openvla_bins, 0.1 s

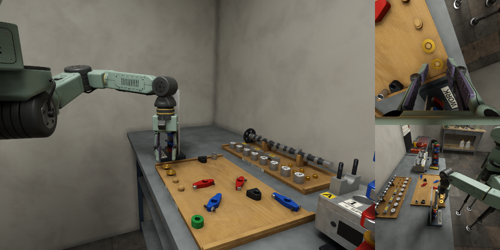R -78 109 730, -1 98 20, -100 -2 6, 42. Base. Camera 327, 0 -98 -21

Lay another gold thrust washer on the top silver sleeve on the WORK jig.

128 133 129 128 128 128 88 128 128 128
